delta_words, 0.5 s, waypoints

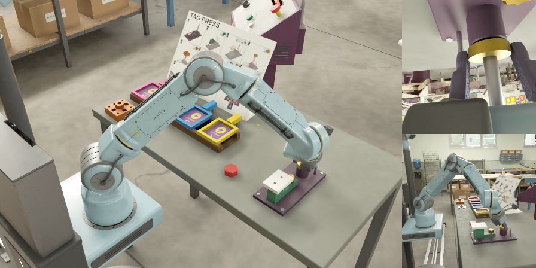R 333 888 974, 25 86 45, -87 0 49, 43. Base. Camera 952, 0 62 79, 100 0 0

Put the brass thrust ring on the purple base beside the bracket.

R left 1 down 2 ccw 1 open 10 B500501500
